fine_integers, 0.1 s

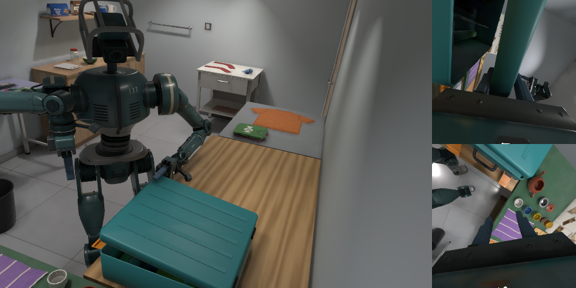R 431 -194 1119, 11 2 -99, 99 0 11, 50. L 345 88 966, 70 -71 0, 10 10 99, 42. Base. Camera 1319 -182 1646, -79 42 -45, 42 90 9
43058,-19438,111914,21661,21748,1437,5024,34493,8821,96563,14275,7056,5015,4185,0,0,0

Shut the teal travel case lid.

43049,-19426,111893,21659,21746,1438,5025,34180,8589,95821,14336,6915,5175,4159,-3,4,0
